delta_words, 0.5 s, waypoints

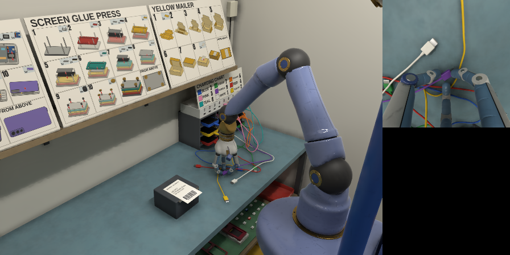R 136 741 1085, -1 100 -1, -88 0 47, 25, tips 0 -21 146, 17 9 146, -18 10 146. Base. Camera 759, 0 45 89, 100 0 0

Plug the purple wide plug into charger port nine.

R right 1 down 6 tipaway 0 open 2t500500501i502503502m500500501 B500500500
